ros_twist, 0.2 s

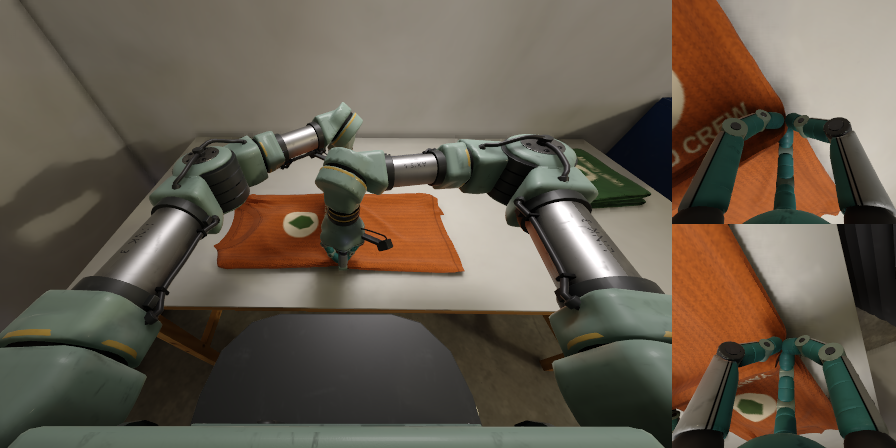R 403 -14 841, 0 0 -100, -51 86 0, 0, tips 0 -10 144, 6 3 142, -4 7 142. L 653 -10 841, 26 1 -97, 97 1 26, 3, tips 0 10 144, 9 -4 143, -9 -2 143. Base. Head 0 48. Camera 106 0 1299, 67 0 -75, 0 -100 0

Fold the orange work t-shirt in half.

right_twist: {linear: {x: -0.003, y: 0.000, z: 0.057}, angular: {x: 0.00, y: 0.00, z: 0.00}}
right_gripper: {position: 0.010}
right_thumb: {thumb_x: 0.000, thumb_y: 0.000, thumb_z: 0.000}
right_index: {index_x: 0.000, index_y: 0.000, index_z: 0.000}
right_middle: {middle_x: 0.000, middle_y: 0.000, middle_z: 0.000}
left_twist: {linear: {x: -0.003, y: 0.004, z: 0.057}, angular: {x: 0.00, y: 0.00, z: 0.00}}
left_gripper: {position: 0.008}
left_thumb: {thumb_x: 0.000, thumb_y: 0.000, thumb_z: 0.000}
left_index: {index_x: 0.000, index_y: 0.000, index_z: 0.000}
left_middle: {middle_x: 0.000, middle_y: 0.000, middle_z: 0.000}
cmd_vel: {linear: {x: 0.000, y: 0.000}, angular: {z: 0.00}}
head: {pan: 0.00, tilt: 0.00}
